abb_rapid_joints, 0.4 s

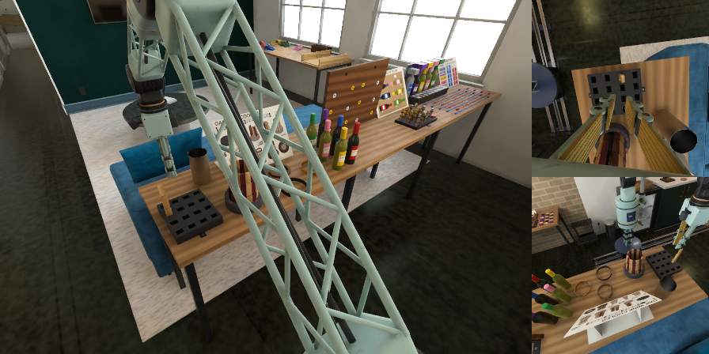R joints 2 44 82 -1 54 -77, 921 -27 246, 0 -1 -100, 97 -25 0, 26. Torso joints 152. Base. Camera 51 159 810, 65 -47 -59, -59 -81 0
MoveAbsJ [1.5,44.4,81.8,-0.7,54.0,-76.8], vmax, fine, tool0;
g_MoveTo 25.7;
Set_torso [151.6];
Set_base [0.0,0.0,0.0];

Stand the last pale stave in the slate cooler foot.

MoveAbsJ [-1.3,46.3,80.8,-0.1,53.0,-88.6], vmax, fine, tool0;
Set_base [0.1,-0.1,0.0];
